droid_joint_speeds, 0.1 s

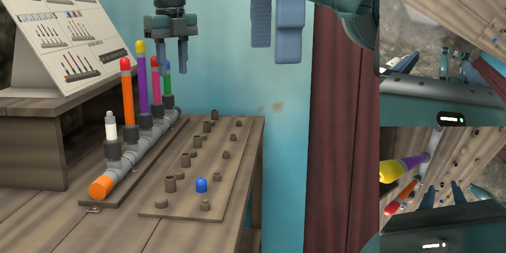R joints 114 57 -107 94 -77 92 -83, 477 -320 210, 0 0 -100, -88 -48 0, 40. L joints 129 54 -99 112 -60 102 -120, 368 224 321, 0 0 -100, 0 -100 0, 110. Torso joints 359. Base. Camera 453 629 365, -1 -96 -29, -100 2 -4

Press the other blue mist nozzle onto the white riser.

[-0.04, -0.27, -0.30, 0.38, 0.00, -0.46, 0.56, 0.64, 0.00, 0.00, 0.00, 0.00, 0.00, 0.00, 0.00, 0.00, 0.001, 0.000, 0.000, 0.00]
